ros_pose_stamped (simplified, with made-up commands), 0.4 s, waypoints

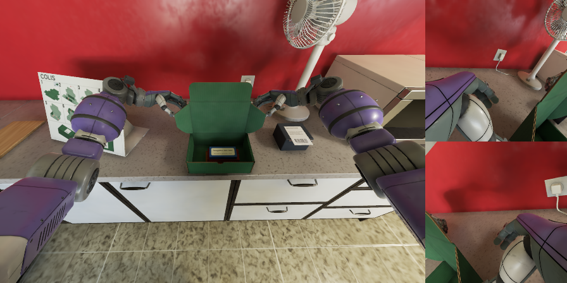R 616 -187 1064, -27 78 -57, 95 31 -4, 65, tips 15 7 125, 21 87 125, 4 87 125, -12 87 121. L 617 127 1062, -28 -78 -56, -95 31 4, 65, tips 15 -7 124, 21 -87 125, 4 -87 125, -13 -88 122. Base. Head 0 46. Camera 133 0 1385, 69 0 -72, 0 -100 0
right_pose: {position: {x: 0.6159, y: -0.1869, z: 1.0640}, orientation: {x: -0.528, y: -0.710, z: -0.260, w: 0.386}}
right_gripper: {position: 0.0651}
right_thumb: {thumb_x: 0.0152, thumb_y: 0.0067, thumb_z: 0.1245}
right_index: {index_x: 0.0212, index_y: 0.0869, index_z: 0.1253}
right_middle: {middle_x: 0.0039, middle_y: 0.0867, middle_z: 0.1255}
right_ring: {ring_x: -0.0123, ring_y: 0.0874, ring_z: 0.1215}
left_pose: {position: {x: 0.6166, y: 0.1267, z: 1.0621}, orientation: {x: 0.526, y: -0.710, z: 0.260, w: 0.389}}
left_gripper: {position: 0.0651}
left_thumb: {thumb_x: 0.0155, thumb_y: -0.0068, thumb_z: 0.1245}
left_index: {index_x: 0.0213, index_y: -0.0870, index_z: 0.1251}
left_middle: {middle_x: 0.0040, middle_y: -0.0869, middle_z: 0.1251}
left_ring: {ring_x: -0.0126, ring_y: -0.0879, ring_z: 0.1220}
base: {forward: 0.0000, left: 0.0000, turn_left: 0.000}
head: {pan: -0.001, tilt: 0.804}

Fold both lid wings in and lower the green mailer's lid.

right_pose: {position: {x: 0.6111, y: -0.1842, z: 1.0649}, orientation: {x: -0.525, y: -0.712, z: -0.268, w: 0.382}}
right_gripper: {position: 0.0563}
right_thumb: {thumb_x: 0.0152, thumb_y: 0.0117, thumb_z: 0.1245}
right_index: {index_x: 0.0212, index_y: 0.0809, index_z: 0.1253}
right_middle: {middle_x: 0.0039, middle_y: 0.0817, middle_z: 0.1255}
right_ring: {ring_x: -0.0123, ring_y: 0.0824, ring_z: 0.1215}
left_pose: {position: {x: 0.6106, y: 0.1244, z: 1.0633}, orientation: {x: 0.523, y: -0.714, z: 0.265, w: 0.383}}
left_gripper: {position: 0.0552}
left_thumb: {thumb_x: 0.0155, thumb_y: -0.0128, thumb_z: 0.1245}
left_index: {index_x: 0.0213, index_y: -0.0810, index_z: 0.1251}
left_middle: {middle_x: 0.0041, middle_y: -0.0819, middle_z: 0.1251}
left_ring: {ring_x: -0.0126, ring_y: -0.0839, ring_z: 0.1220}
base: {forward: 0.0001, left: 0.0001, turn_left: 0.000}
